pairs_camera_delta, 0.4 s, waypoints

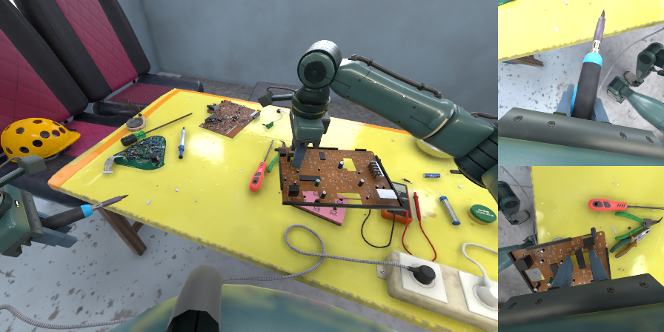R 109 -23 521, -4 69 72, 3 -72 70, 30. L -352 131 429, 22 52 82, 68 52 -51, 26. Base. Head -10 45. Camera 1165, 0 -71 -71

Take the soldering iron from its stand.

R: position x=+0 y=+0 z=-1 rotation rx=-0.2 ry=+0.3 rz=-0.3 grip=-29 | L: position x=+59 y=+105 z=+95 rotation rx=+3.8 ry=+22.2 rz=+11.6 grip=-26 | base forward=+0 left=+0 turn_left=+0.0
